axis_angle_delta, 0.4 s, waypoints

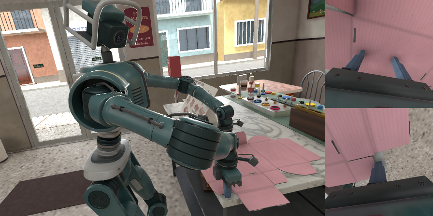R 415 -197 12, 0 1 -100, 13 -99 -1, 0. L 489 59 15, 1 0 -100, 14 -99 0, 74. Base. Camera 245 -745 530, -4 95 -30, 99 1 -11

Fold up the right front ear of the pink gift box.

right position: 0.0 0.4 1.2; rotation: 0.96 0.27 0.05 0.5; gripper: 0.0
left position: -0.1 0.2 -1.2; rotation: -0.92 0.37 0.16 0.4; gripper: 7.4
base: 0.0 0.0 0.0
